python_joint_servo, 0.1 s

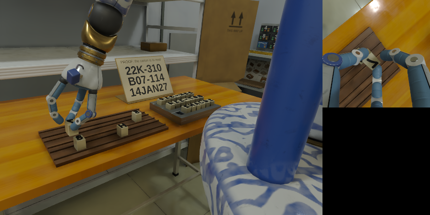R joints -66 38 -1 108 48 28 -39, 188 496 94, -22 35 -91, 48 85 21, 25, tips 0 -23 146, 14 8 144, -18 13 146. Torso joints 519. Base. Camera -266 293 315, 93 -3 -37, -2 -100 5
arm.servo_j([-1.157, 0.667, -0.010, 1.882, 0.831, 0.494, -0.676])
arm.gripper.move(0.025)
arm.move_thumb(0.000, -0.023, 0.146)
arm.move_index(0.014, 0.008, 0.144)
arm.move_middle(-0.018, 0.013, 0.146)
torso.move(0.519)
base.move(0.000, 0.000, 0.000)

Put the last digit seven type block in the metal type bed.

arm.servo_j([-1.029, 0.616, 0.010, 1.969, 0.833, 0.511, -0.795])
arm.gripper.move(0.010)
arm.move_thumb(0.000, -0.018, 0.144)
arm.move_middle(-0.013, 0.006, 0.144)
